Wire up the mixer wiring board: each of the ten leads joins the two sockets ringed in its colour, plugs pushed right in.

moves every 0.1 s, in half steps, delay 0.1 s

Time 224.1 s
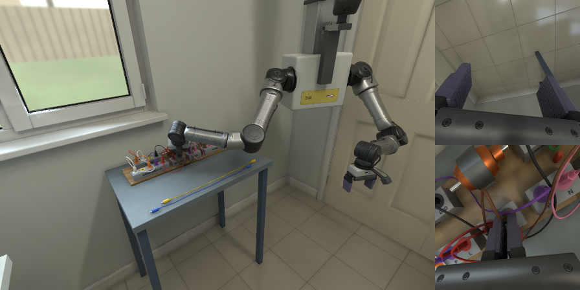C525 R444628497484584552598505521005e533599467 L646655446500600500401500485094e710620496

R512524501
R512526499
hold
hold
R506512501498500498500
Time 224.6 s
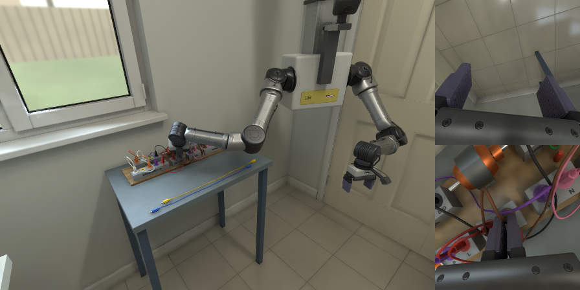C525 R444628497484583553598506521005e533600467 L645655446500600500401500485094e710620496

R500502500500500500512
R498500500
hold
hold
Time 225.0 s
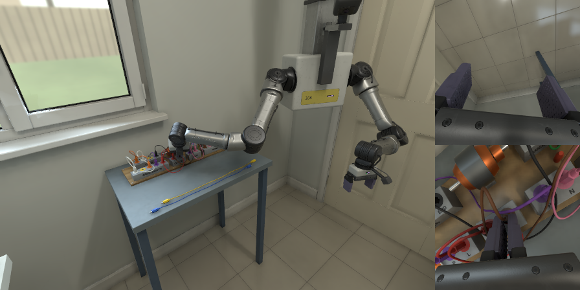C525 R444628496484583554598506521016e533600468 L646655446500600500401500485094e710620496

hold
hold
R502496498
R505480486
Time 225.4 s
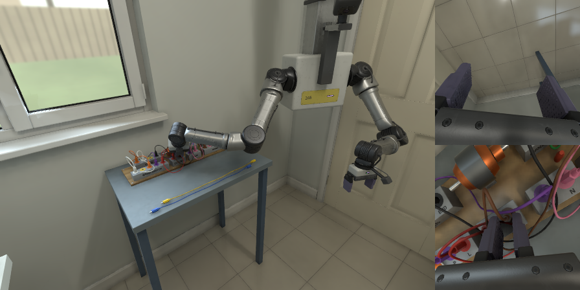C525 R444628496484583553598506521017e533599467 L646655446500600500401500485094e710620496

R509460469498500500500
R515446443492502499500
R523442422484506497500
R528452410466514493500
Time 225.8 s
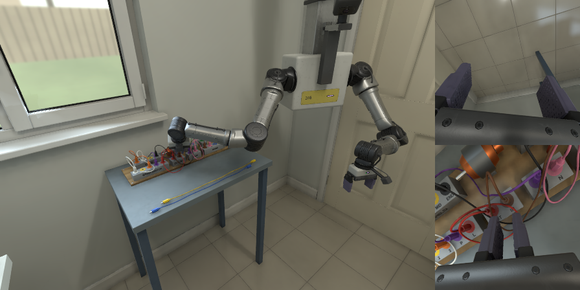C525 R447618486485586549598506519017e534592462 L646655446500600500401500485094e710620496

R528464408449522492500
R525476414436526493500
R521482419434526494500
R519488421434528498500
